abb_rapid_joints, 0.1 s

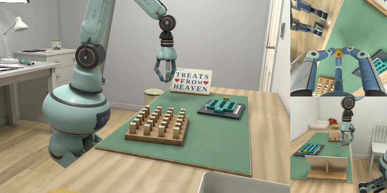R joints -9 -4 126 -2 47 14, 325 50 110, 1 0 -100, 100 -8 1, 20, tips 0 -18 146, 16 9 146, -16 9 146. Torso joints 155. Base. Camera 652 -1195 345, -31 92 -24, 94 33 3
MoveAbsJ [-8.6,-3.9,125.6,-2.1,46.6,14.2], vmax, fine, tool0;
g_MoveTo 20.3;
Set_thumb [0.0,-17.7,145.8];
Set_index [15.9,9.0,146.1];
Set_middle [-16.0,9.3,145.9];
Set_torso [155.4];
Set_base [0.0,0.0,0.0];

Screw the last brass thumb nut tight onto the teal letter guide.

MoveAbsJ [-4.8,0.0,120.0,-1.4,48.1,-11.0], vmax, fine, tool0;
g_MoveTo 5.7;
Set_thumb [0.0,-9.9,142.1];
Set_index [5.8,3.2,141.2];
Set_middle [-6.3,4.2,141.2];
